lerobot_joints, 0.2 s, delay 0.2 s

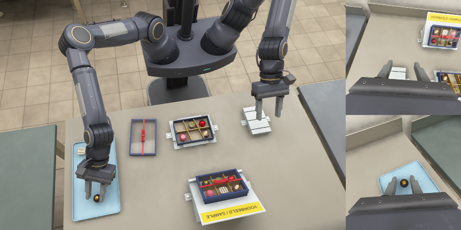R joints 48 50 46 71 89 -36 50, 681 -499 44, 66 -29 -70, -41 -91 0, 36. L joints -27 20 -11 107 125 -26 52, 560 135 147, 67 -3 -74, -4 -100 0, 60. Torso joints 479. Camera 827 -290 851, -43 12 -89, 22 97 3
{"right_j1.pos": 47.6, "right_j2.pos": 49.7, "right_j3.pos": 46.1, "right_j4.pos": 71.4, "right_j5.pos": 88.8, "right_j6.pos": -36.1, "right_j7.pos": 50.4, "right_grip.pos": 33, "left_j1.pos": -26.5, "left_j2.pos": 20.0, "left_j3.pos": -10.8, "left_j4.pos": 106.5, "left_j5.pos": 124.9, "left_j6.pos": -25.9, "left_j7.pos": 52.4, "left_grip.pos": 54, "t1.pos": 478.8}

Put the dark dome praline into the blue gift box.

{"right_j1.pos": 47.5, "right_j2.pos": 50.4, "right_j3.pos": 45.3, "right_j4.pos": 71.6, "right_j5.pos": 87.5, "right_j6.pos": -35.3, "right_j7.pos": 51.7, "right_grip.pos": 30, "left_j1.pos": -26.5, "left_j2.pos": 20.0, "left_j3.pos": -10.8, "left_j4.pos": 106.5, "left_j5.pos": 124.9, "left_j6.pos": -25.9, "left_j7.pos": 52.5, "left_grip.pos": 54, "t1.pos": 478.8}
